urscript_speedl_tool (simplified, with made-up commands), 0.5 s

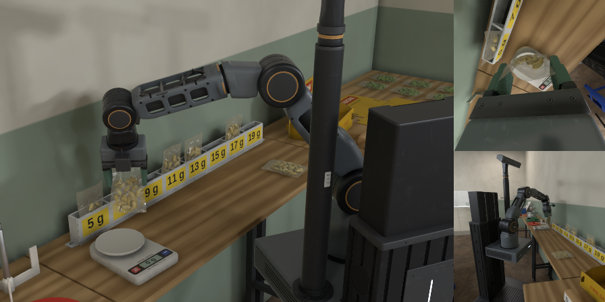R -226 589 1229, -2 96 27, 100 -1 8, 68. Base. Camera 758, 0 39 92, 100 0 0

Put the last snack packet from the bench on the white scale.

speedl(in_tool([0.124, 0.021, 0.031, 0.39, 0.14, -1.18]), a=5)
rq_move(71)
set_base([0.000, 0.000, 0.000])
